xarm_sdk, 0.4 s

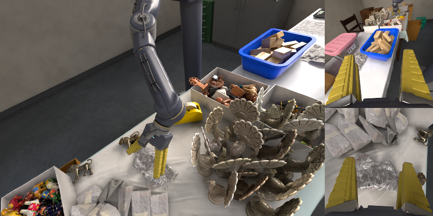R 579 -859 48, 1 -67 -74, -98 -16 13, 109. L 448 368 249, 39 -87 -31, -92 -38 -9, 110. Camera 889 -912 613, -61 35 -71, 63 76 -15
right.set_servo_cartesian([579.0, -859.5, 48.0, 170.2, -41.4, -74.3])
right.set_gripper_position(839)
left.set_servo_cartesian([448.3, 368.1, 249.1, -163.0, -71.3, -84.0])
left.set_gripper_position(849)

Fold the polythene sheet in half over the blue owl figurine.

right.set_servo_cartesian([581.6, -862.5, 31.9, 164.4, -40.7, -69.6])
left.set_servo_cartesian([448.2, 368.1, 249.2, -163.0, -71.4, -84.1])
left.set_gripper_position(850)
